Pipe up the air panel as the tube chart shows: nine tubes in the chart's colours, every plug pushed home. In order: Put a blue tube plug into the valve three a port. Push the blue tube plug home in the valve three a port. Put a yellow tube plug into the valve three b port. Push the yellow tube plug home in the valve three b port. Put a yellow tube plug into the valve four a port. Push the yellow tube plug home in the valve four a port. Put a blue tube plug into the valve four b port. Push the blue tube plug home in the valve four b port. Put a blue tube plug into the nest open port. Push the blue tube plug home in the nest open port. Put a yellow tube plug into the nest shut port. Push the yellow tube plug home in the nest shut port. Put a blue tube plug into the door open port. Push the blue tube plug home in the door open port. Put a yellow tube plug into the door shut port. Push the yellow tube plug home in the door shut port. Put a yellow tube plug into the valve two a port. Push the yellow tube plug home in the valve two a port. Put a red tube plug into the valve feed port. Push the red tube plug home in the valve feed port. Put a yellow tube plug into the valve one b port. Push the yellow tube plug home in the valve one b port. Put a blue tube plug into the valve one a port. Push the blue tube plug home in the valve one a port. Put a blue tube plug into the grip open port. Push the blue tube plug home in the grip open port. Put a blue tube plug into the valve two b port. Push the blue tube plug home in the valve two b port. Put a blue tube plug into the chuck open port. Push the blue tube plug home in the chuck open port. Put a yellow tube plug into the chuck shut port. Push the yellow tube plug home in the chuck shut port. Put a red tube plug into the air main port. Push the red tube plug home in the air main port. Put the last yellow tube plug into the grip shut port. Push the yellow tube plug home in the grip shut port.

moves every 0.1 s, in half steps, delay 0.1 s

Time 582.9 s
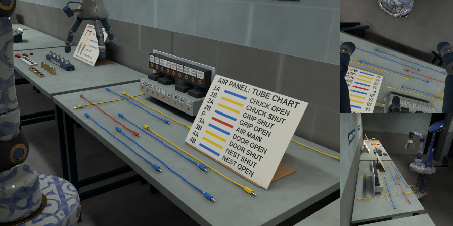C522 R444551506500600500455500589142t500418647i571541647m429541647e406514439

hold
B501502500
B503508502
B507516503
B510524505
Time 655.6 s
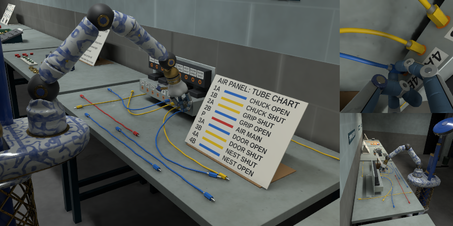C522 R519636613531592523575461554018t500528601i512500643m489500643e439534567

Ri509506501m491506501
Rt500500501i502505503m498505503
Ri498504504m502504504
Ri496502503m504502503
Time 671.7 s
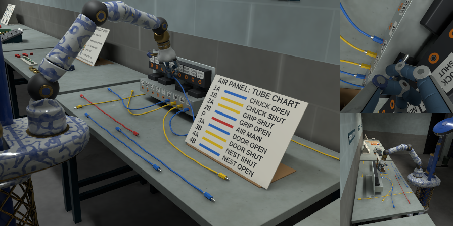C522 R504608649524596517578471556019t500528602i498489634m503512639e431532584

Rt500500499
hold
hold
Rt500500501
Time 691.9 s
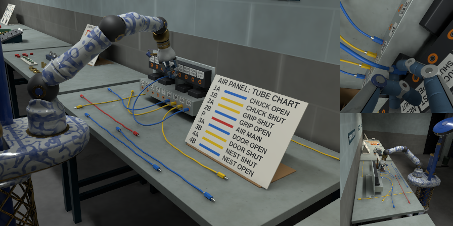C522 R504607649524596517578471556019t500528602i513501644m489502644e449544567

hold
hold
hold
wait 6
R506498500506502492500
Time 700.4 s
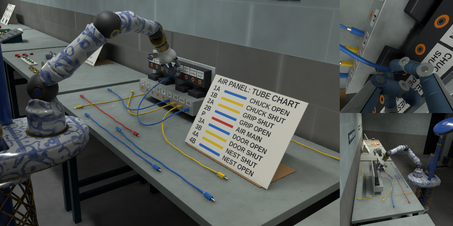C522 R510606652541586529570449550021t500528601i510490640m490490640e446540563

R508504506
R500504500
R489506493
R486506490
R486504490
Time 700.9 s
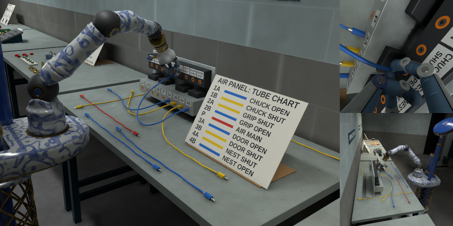C522 R509607651542586530570449550018t500529602i510494641m490494642e445539562

hold
hold
R497500499
hold
Rt500500501i500502498m500502498
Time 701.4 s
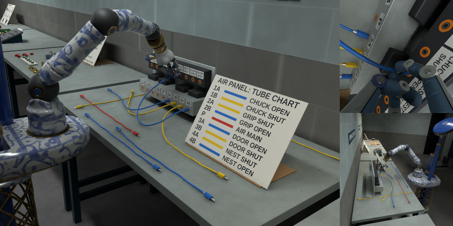C522 R507607650542586530570449550016t500529602i510500644m490500644e444538561

Ri509505499m491505499
R497500499
Ri509504498m491504498
Rt500500499i506505502m494505502
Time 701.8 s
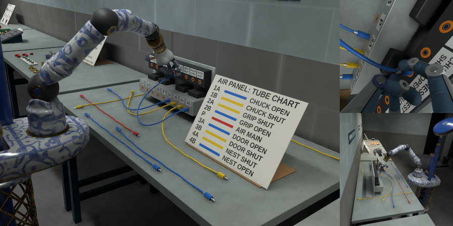C522 R507607650542586530570449550026t500529603i516505642m483504643e444537561

Rt500499498i501504503m499504503
Ri498503504m502503504
hold
Rm503501501
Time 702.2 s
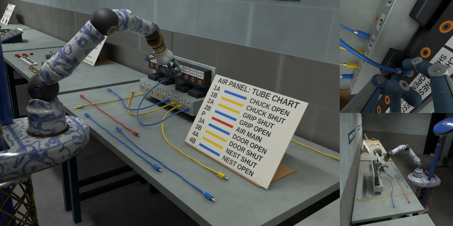C522 R507607650542586530570449550030t500528601i519509645m481509646e444537561

Rt500500501i498500501
Rt500501502
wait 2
R496482495
R493464486500502500500e488488485
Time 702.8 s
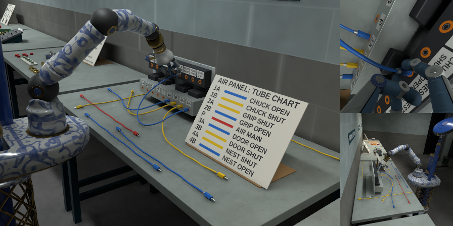C522 R507607650542586530570449550029t500529603i517509647m483510646e444537561

R496448457499510503500e479480471
R505444424498518505500
R519460396496526508500
R528482380496532508500
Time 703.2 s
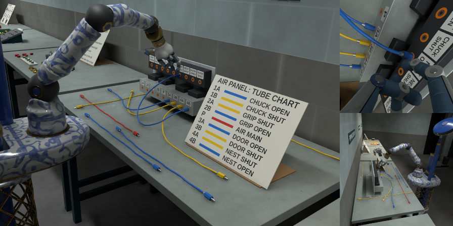C522 R507598641542587526573450546029t500529603i516509647m483510646e439533555

R536498373494536508500e475486460
R536506371494538508500e481492462
R536510371494538506500e483494468
R534514372495538504500e484494472
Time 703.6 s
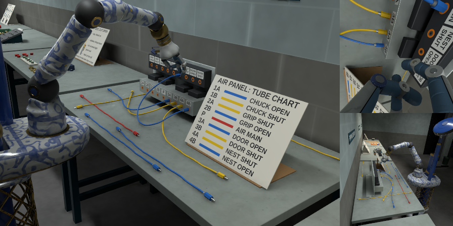C522 R513596616543589514585455528029t500529603i516509647m483510646e433530547

R534518372494536502500e486496473
R535524374494536500500e491500475
R534536378494536500500
R533546381495538498500
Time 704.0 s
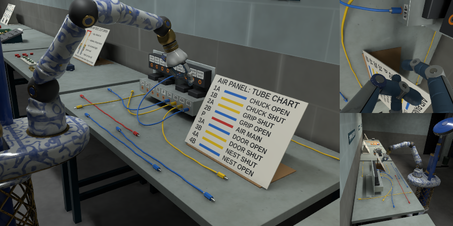C522 R521600589543590500590457506029t500529603i516509647m483510646e430529540

R532554385494538496500
R530558386494538496500e518516485
R531560388494538494500e523520481
R530560386494536494500
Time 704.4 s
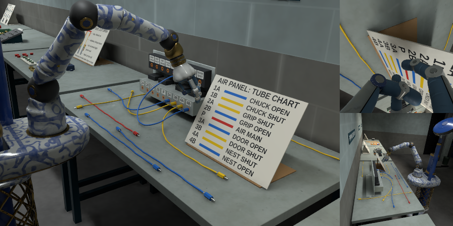C522 R528611564542589485588456483029t500529603i516509647m483510646e432531537

R531560388495536491500
R531562388494536489500
R531562388494534487500e531536485
R532562390493534486500e534540482
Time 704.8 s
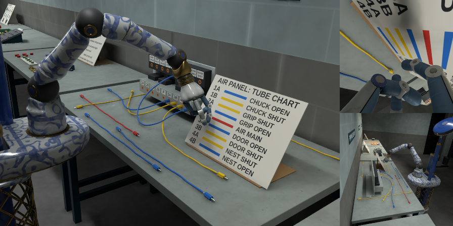C522 R534624540541586471578450462029t500529603i516509647m483510646e438537534

R531562388495534485500e536544483
R530560390495532485500e537546485
R528556399494530483500e533548486
R526548415493526486500e530546490
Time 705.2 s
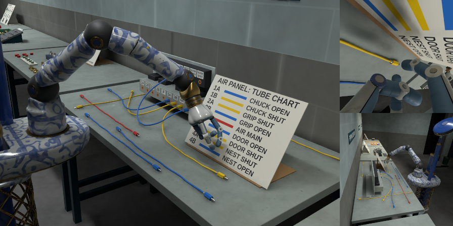C522 R541636516540582458562442447029t500529603i516509647m483510646e446546530

R520534440494518489500
R513520464497510492500
R505508483498504494500
hold
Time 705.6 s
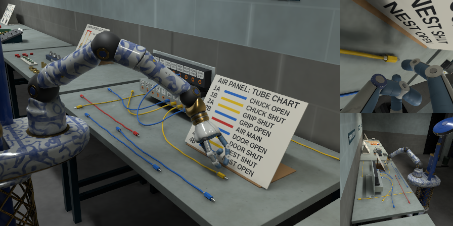C522 R545644502540577450549436441029t500529603i516509647m483510646e450554528

hold
hold
R503508501514500510500
R503518501526502521500
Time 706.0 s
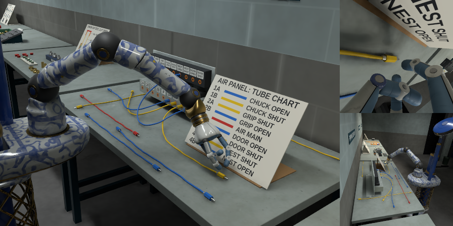C522 R545644501540576450548436441029t500529603i516509647m483510646e451554528

R501526497532502525500
R500530500531500523500
R500526500522500516500
R500518500511500507500
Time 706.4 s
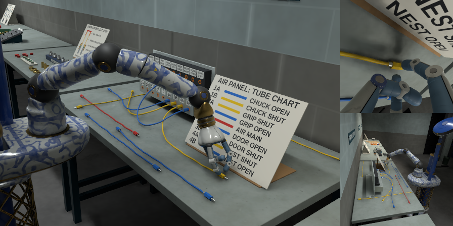C522 R545649502527590466556457429029t500529603i516509647m483510646e453563521

R500508500503500503500
R500502500
hold
hold
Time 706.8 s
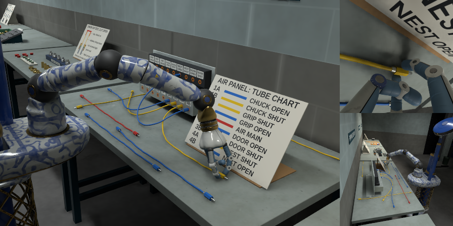C522 R545652502523593471558463427029t500529603i516509647m483510646e454566520

Ri492495500m508495501
Ri483490491m517490492
Ri482490489m518490490
Ri481491489m519490489
Ri479495488m520494488
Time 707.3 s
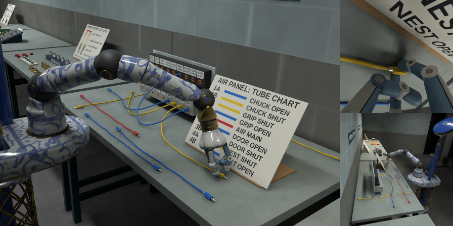C522 R545652502523593471558463427020t500529603i512502644m488503645e454566520

Ri477499488m522498488
Ri477500488
hold
hold
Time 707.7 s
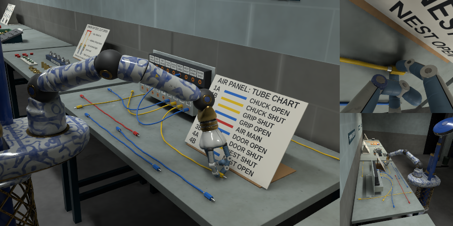C522 R545652502523593471558463427019t500529603i511501644m488502645e454566520

R500484500
R494464502
R477440514500494500500e470452493
R457426528501486502500e451430487
